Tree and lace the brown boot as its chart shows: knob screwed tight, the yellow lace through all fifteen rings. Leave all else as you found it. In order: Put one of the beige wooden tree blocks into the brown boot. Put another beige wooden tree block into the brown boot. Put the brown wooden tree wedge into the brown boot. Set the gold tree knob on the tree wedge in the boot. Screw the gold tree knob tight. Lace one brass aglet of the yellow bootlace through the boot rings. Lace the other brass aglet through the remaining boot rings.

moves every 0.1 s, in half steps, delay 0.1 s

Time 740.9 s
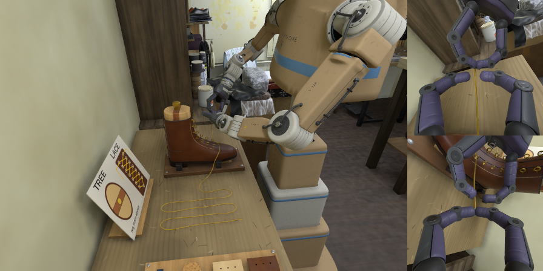C531 R505620496451565442443426465000t500492630i500507631e568569586 L506620493472522594591538518014t500516630i500485630e558582385

L500500503500500500500
hold
hold
hold
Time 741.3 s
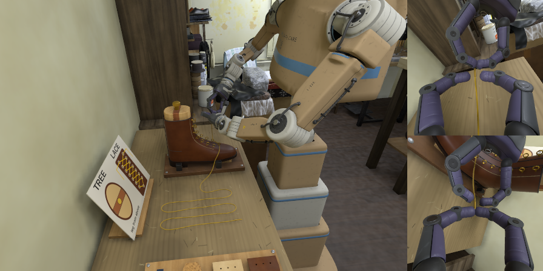C531 R505620496451565442443425465000t500492630i500507631e569569587 L506621495472520594591538519014t500516630i500485630e557582388

hold
Lt500495500i500505500
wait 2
Lt500496500i500505500
Li500505500
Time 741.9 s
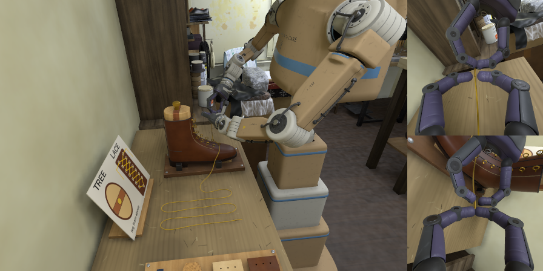C531 R505620496451565442443425465000t500492630i500507631e569569587 L506621495472521594591538519005t500511630i500489630e557582388

Lt500496500i500505500
Lt500496500i500505500
Lt500500499i500501500
Lt500497497i500507496
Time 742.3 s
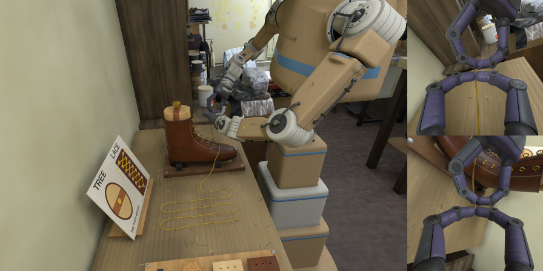C531 R505620496451565442443425465000t500492630i500507631e569569587 L506621495472521594591538519000t500508631i500493631e557582388

Lt500493495i500513492
Lt500490494i500516489
L504498498
hold
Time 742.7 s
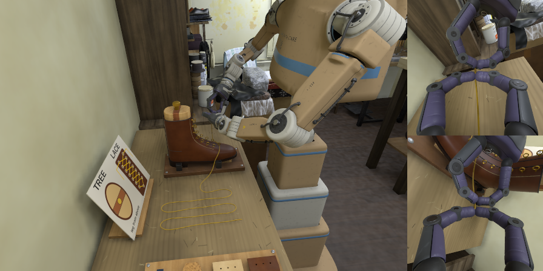C531 R505620496451565442443425465000t500492630i500506631e569569587 L506621495472521594591538519000t500507630i500493631e557582388

hold
hold
hold
L502498497
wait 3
Rt500505497i500492495
Rt500500499i500499500
Rt500498500i500502500
Rt500495500i500505500
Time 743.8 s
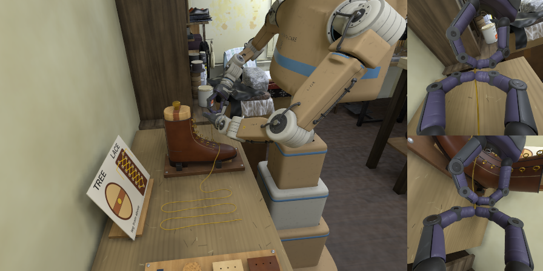C531 R505620496451565442443425465000t500492630i500506631e569569587 L506621495472521594591538519000t500507630i500493631e557582388

Rt500492500i500509500
Rt500495500i500507500
hold
Ri500501500
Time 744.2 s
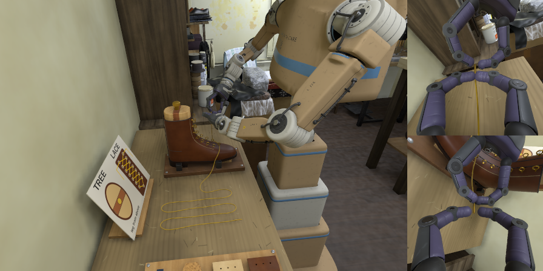C531 R505620496451565442443425465011t500485630i500513631e569569587 L506621494472521594591538519000t500507630i500493631e557582388

R504494505
R503488517
R502488511501502496500 L503498490
R503496490499506487500 L504502474499502502500
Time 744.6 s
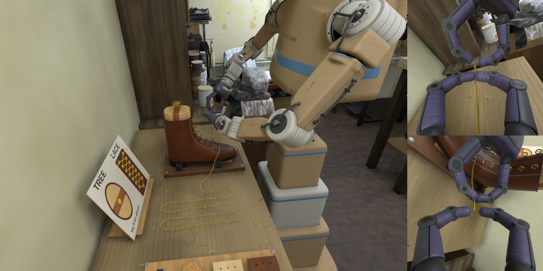C531 R505619498451565442443425465012t500485630i500514631e569567588 L506621494472521594591538519000t500507630i500493631e557582388

R502502460497510483500 L502506452495502504500e497492463
R503508438496512482500 L502508432494502505500e499488447
R503512428496512482500 L501510420494502505500e505488442
R503512424493512483500 L502512418492502504500e508486441
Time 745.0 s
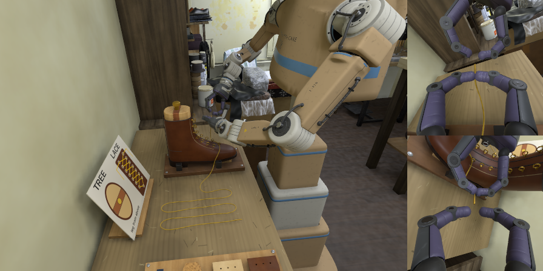C531 R505620492454569444433432471012t500485630i500514631e563571582 L506622485473523593590541516000t500507630i500493631e558581380

R503512424492512484500 L502514418492502504500e508484444
R503514424493510485500 L503514416494502505500e509482447
R503514424494508488500 L502512418494502505500
R504512422493508490500 L502512418492502504500
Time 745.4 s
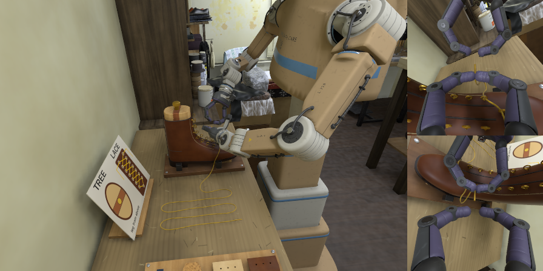C531 R506623475458571443423439481012t500485630i500514631e558580567 L506626467473527592589545513000t500507630i500493631e560578367

R505514425493508490500 L501512420491502506500
R503514424491506489500 L501512420491502506500
R497516436493506490500 L496516430494502505500
R487518456496506492500 L485520452495500504500
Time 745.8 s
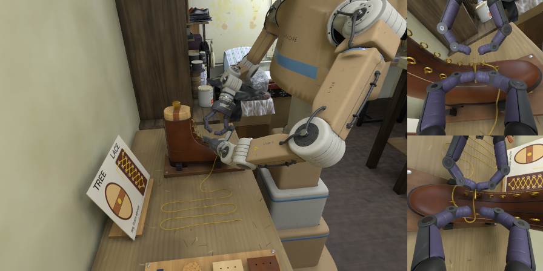C531 R506627458461571441417445489012t500485630i500514631e556585552 L506629449473532591587549509000t500507630i500493631e563573356

R481520479496504495500 L479518478
R478516499498502496500 L480514498
R484508508 L485510507
hold
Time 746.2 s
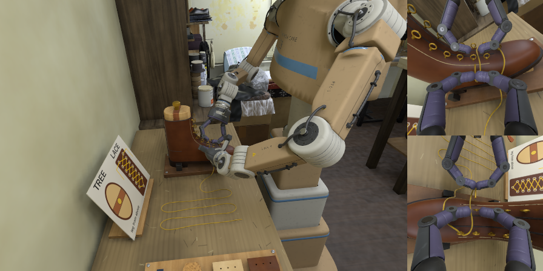C531 R502631451463572441414450493012t500485630i500514631e554586545 L501634442472534590586550508000t500507630i500493631e561573357

hold
hold
hold
hold
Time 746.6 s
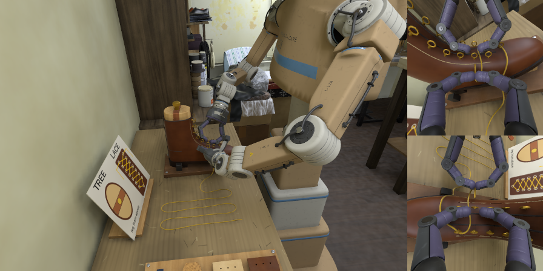C531 R501632452463572441414450493012t500485630i500514631e554586545 L500635442472534590586550508000t500507630i500493631e560573359

hold
R500498503 L500498503
Re490496503
hold
L500496503
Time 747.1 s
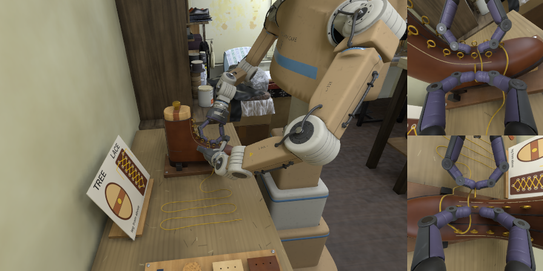C531 R501632452463572441414450492012t500485630i500514631e553585545 L500635442472534590586550508000t500507630i500493631e560573359

hold
hold
R503498502498498499500 L505494511498498499500
L506492519496496499500
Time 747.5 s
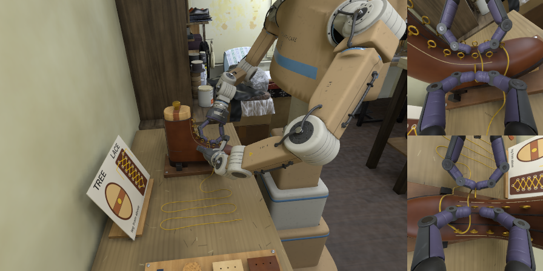C531 R501632452463572441414450492012t500485630i500514631e553585546 L500635443472534590586550508000t500507630i500493631e560573359

R502496504497500500500 L504492518
R502496504497500500500 L502494511
R503498502497498500500 L503494510
R502498501497498500500 L503494510
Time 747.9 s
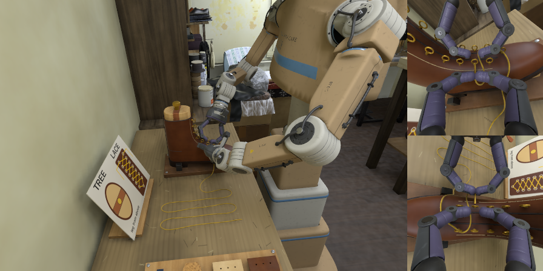C531 R501632452464571439414450493012t500485630i500514631e553585546 L500634446471536589586550508000t500507630i500493631e561574359

L503492512
L503492517
L504492518
L504492515
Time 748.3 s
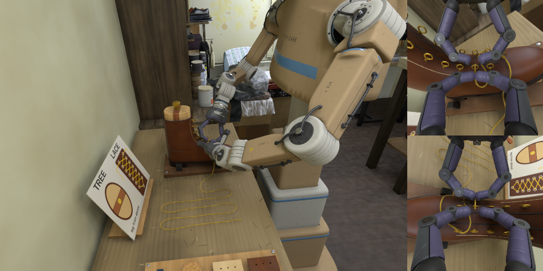C531 R501632452464570438414450493012t500485630i500514631e553585547 L501633449471536589586550508000t500507630i500493631e560574360

hold
hold
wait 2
Rt500505500i500494500
hold
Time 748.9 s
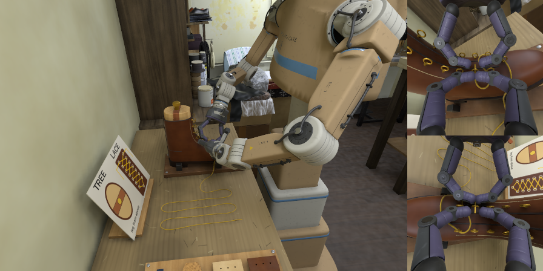C531 R501632452464570438414450493012t500485630i500514631e553585547 L501632450471536589586550508000t500507630i500493631e560574360

Rt500505500
Rt500504500i500494500
Rt500504500
Rt500504500
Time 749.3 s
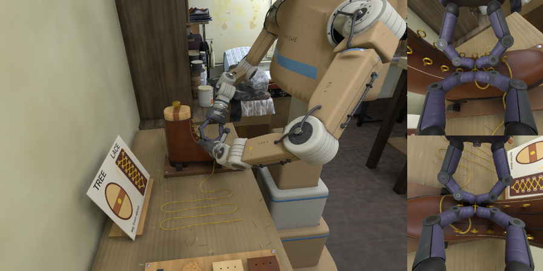C531 R501632452464570438414450493000t500491630i500507631e553585547 L501632450471536589586550508000t500507630i500493631e560574360

Rt500500499i500498498
Rt500502497i500493495
Rt500505495i500489492
Rt500507495i500488492
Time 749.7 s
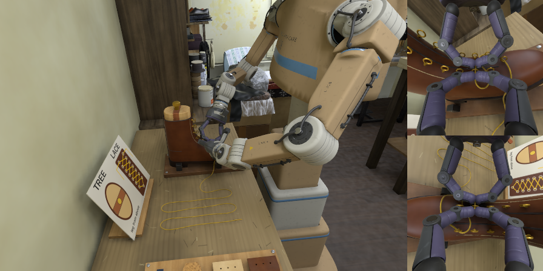C531 R501632452464570438414450493000t500492630i500506631e553585547 L501632450471536589586550508000t500507630i500493631e560574360

hold
hold
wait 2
R504498501
hold
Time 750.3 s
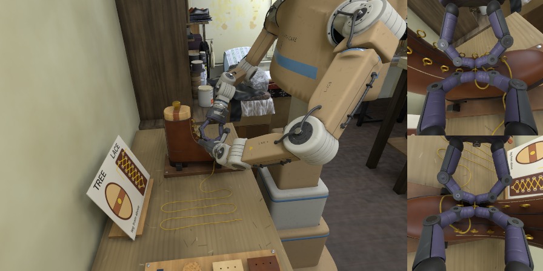C531 R501632452464570438414450493000t500492630i500506631e553585547 L501632450471536589586550508000t500507630i500493631e560574360

hold
hold
Lt500492494i500514491
Lt500498497i500505495
Lt500506500i500495499
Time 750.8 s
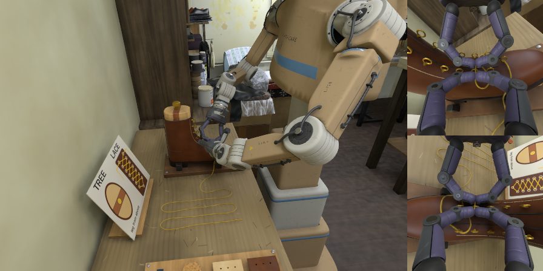C531 R501632452464570438414450493000t500492630i500506631e553585547 L501632450471536589586550508000t500508630i500494631e560574360

Lt500509501i500491500
Lt500509501i500489501
Lt500505500i500493501
Lt500501499
